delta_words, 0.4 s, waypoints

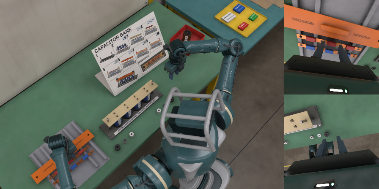R 144 1223 866, 1 100 -1, 70 0 71, 33. L -372 1345 462, 0 100 -2, 72 1 70, 44. Base. Camera 1394, -1 85 52, 100 1 0

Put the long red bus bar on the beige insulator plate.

R right 0 tipaway 0 L right 1 down 17 B500500500
